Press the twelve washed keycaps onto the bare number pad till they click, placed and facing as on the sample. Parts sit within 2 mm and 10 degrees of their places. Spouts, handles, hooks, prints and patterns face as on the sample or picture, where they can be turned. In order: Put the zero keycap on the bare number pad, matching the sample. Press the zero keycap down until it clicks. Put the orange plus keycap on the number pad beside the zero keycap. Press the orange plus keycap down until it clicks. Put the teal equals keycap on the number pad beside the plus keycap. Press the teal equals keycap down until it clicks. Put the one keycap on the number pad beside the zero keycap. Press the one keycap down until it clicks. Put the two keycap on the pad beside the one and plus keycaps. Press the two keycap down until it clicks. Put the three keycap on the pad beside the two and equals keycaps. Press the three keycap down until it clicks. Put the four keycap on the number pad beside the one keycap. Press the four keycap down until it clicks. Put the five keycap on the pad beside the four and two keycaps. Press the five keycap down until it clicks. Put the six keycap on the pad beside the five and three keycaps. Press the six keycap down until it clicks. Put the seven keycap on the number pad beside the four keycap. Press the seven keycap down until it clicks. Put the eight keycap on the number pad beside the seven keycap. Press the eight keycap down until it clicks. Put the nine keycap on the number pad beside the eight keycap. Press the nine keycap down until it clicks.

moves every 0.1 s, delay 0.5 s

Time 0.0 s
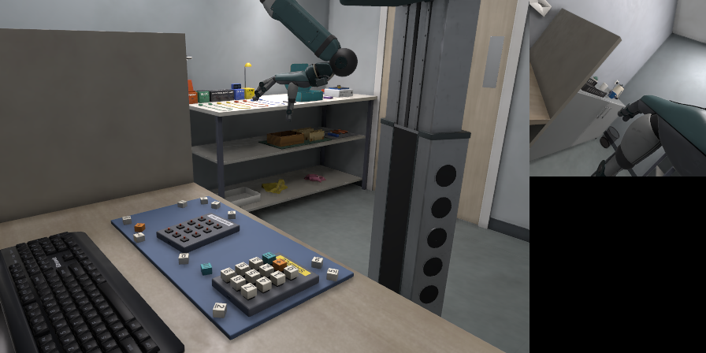C517 R507536545455588513419453534096t515488623i521606624m504606625e496440553

hold
Rm500498500
Ri498500500m500481499
Ri496500500m500456485
Ri495500500m501445462
Rm502459456
Ri498500500m502482469
Rm501496487
Rm500499494
Rt500501500i499499500m500500495
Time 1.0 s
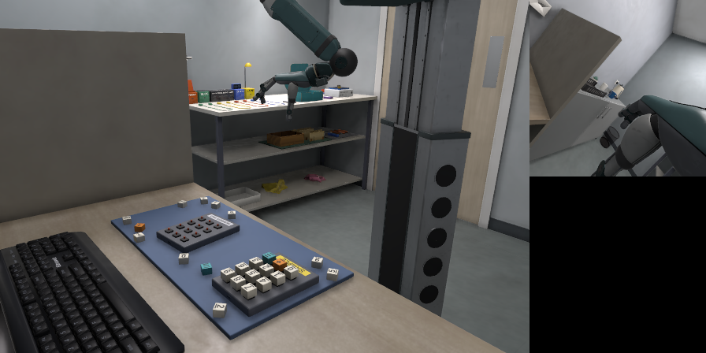C517 R507536545455588513419453534081t515488623i518606624m504561609e496440553

R499500497500499500500t500511501i499489501
R497500492500496499500t500514501
R492499481500492497500t500515501i500486501
R486498469499486496500t500513500i501487500
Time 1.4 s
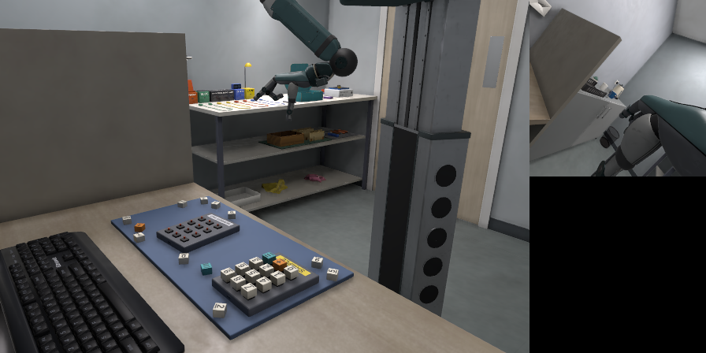C517 R507536545455588513419453534072t515488623i516605624m506544578e496440553

R481496457499481494500t500513500i501487500
R477494445500477492500t500513500i500488500
R476491439501476492500t500512500i500488500
R476489436501476492500t500510500i500488500
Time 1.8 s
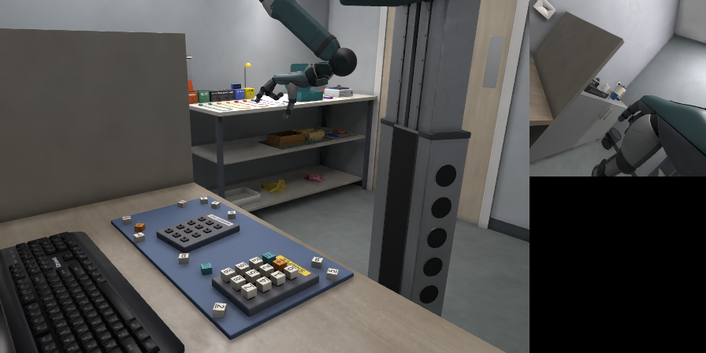C517 R505536541455589510416454529052t515501624i515593625m506544574e494438548

R477487436501478492500t500509500i500495500
R477486435502480492500t500507500i500495500
R478484436502482492500t500503500i500496500
R479482435503483492500t500502499i500496499
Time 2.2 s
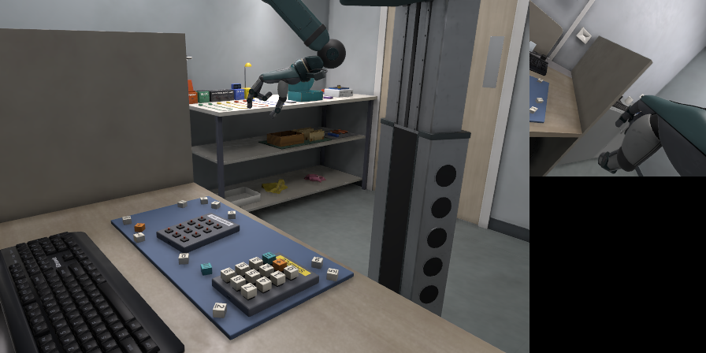C517 R496534520464593498407464501028t515517624i515576625m506544574e489424524

R481480435503484492500t501512497i501487497m500500498
R482479435503486492500t500505499i500495499m500500499
R482477436504487493500t501510498i501491498m500500498
R483476436504488493500t499494502i499507502m500500502
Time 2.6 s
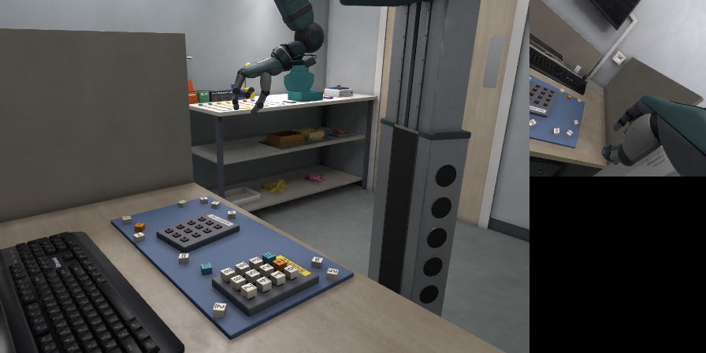C517 R488529496475596492407473475016t515525625i516569625m506544574e493407504

R484475437504489493500m500500502
R485474437504490493500
R486472437505491494500
R487471438505491494500t500499500
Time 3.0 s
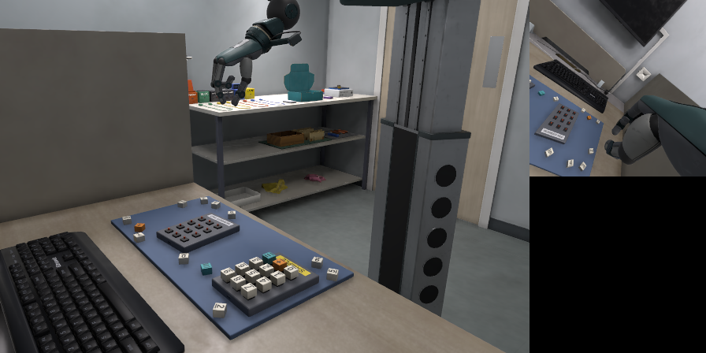C517 R479520466489599493414487452004t516533623i516560624m506543572e508383487

R487470439505492494500
R488469439505493494500
R490472445504494495500
R492476454503495496500
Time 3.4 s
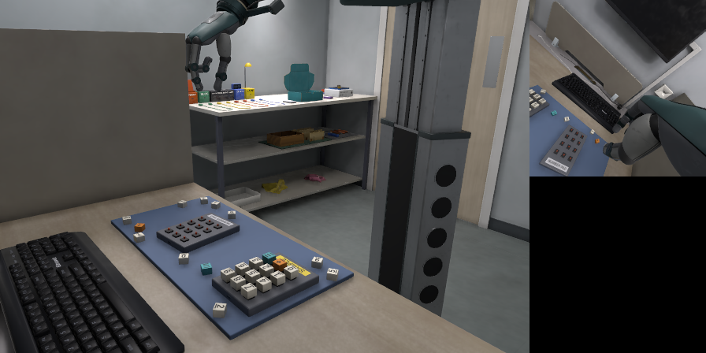C517 R472509440499600499421499439013t515527625i515567626m506544574e518374481

R494482467503497497500
R497488479502498498500
R498494490
R500498496
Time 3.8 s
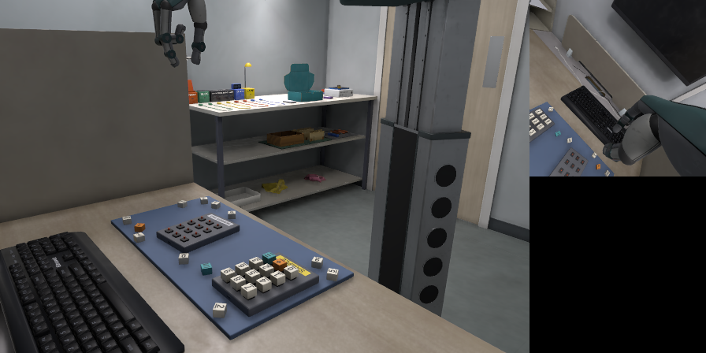C517 R467496415507600507429510431013t515527625i515567626m506544574e523375475

hold
hold
hold
R500500501
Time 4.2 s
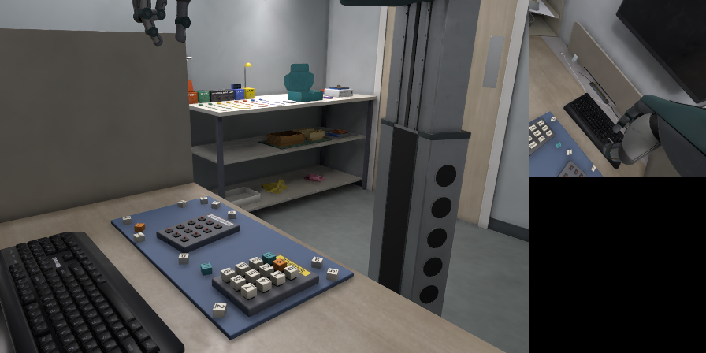C517 R465491405510599510432514429013t515527625i515567626m506544574e524377472

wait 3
R500501500
R500504500e500504500
R500508500e500509500
R500513500e500513500
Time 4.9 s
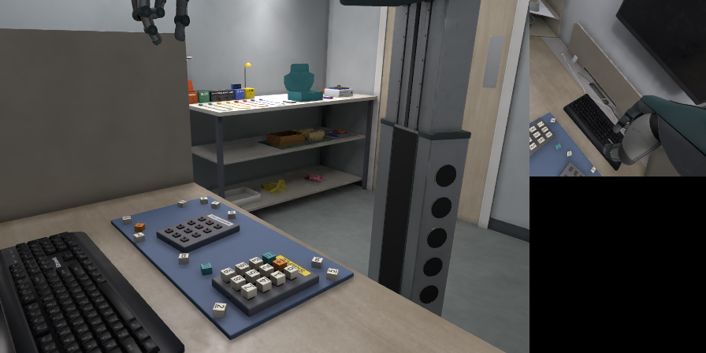C517 R465491405510599510431514429013t515527625i515567626m506544574e524377472

R500516500e500516500
R500520500e500519500
R500524501e499522499
R500524500e499522499
R500521500e500520500
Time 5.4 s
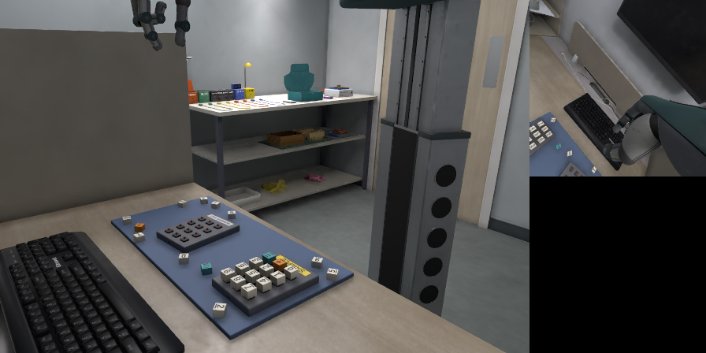C517 R465494405510599510431514429013t515527625i515567626m506544574e524381472

R500519500e501519500
R500519501e500519500
R500519500e500519500
R500518500e501518500
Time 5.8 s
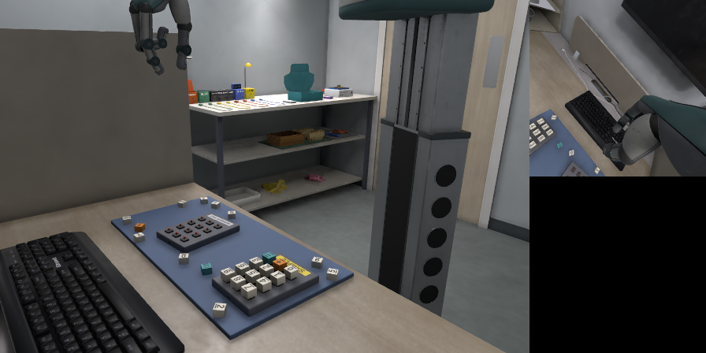C517 R465504405510599510431514429013t515527625i515567626m506544574e523390471

R500518500e501519501
R500521500e500521500
R500520500e500520500
R500518500e500519500
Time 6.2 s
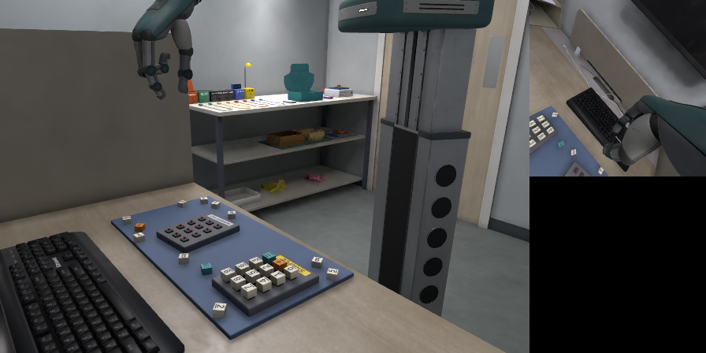C517 R465512405510599510431514429013t515527625i515567626m506544574e523398471

R500520500e500520500
R501519501e500520500
R500520500e500520500
R500520500e500520500
